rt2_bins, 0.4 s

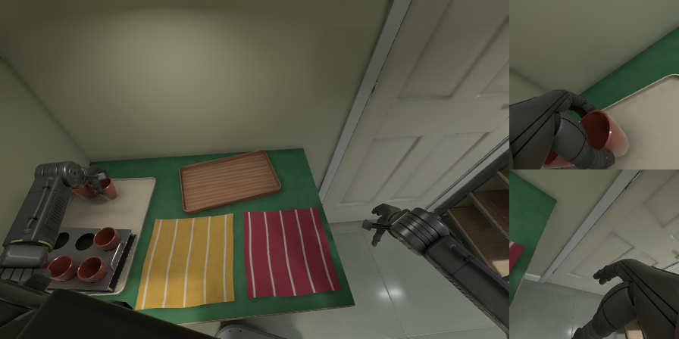R 480 -238 107, 0 0 -100, 99 -14 0, 81, tips 13 -11 103, 20 89 104, 5 90 105, -9 33 56, -18 33 50. L 433 628 69, 0 0 -100, -83 -55 0, 49, tips 13 -9 105, 20 -70 105, 6 -70 105, -9 -34 54, -18 -33 48. Base. Head 14 50. Camera 127 20 684, 62 16 -76, 25 -97 0

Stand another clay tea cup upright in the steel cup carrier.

0 128 128 128 128 128 128 0 128 128 128 128 128 128 128 128 128 128 128 128 128 128 128 128 128 147 128 128 128 151 128 127 128 128 131 127 128 132 128 128 128 127 129 128 126 128 128 128 128 128
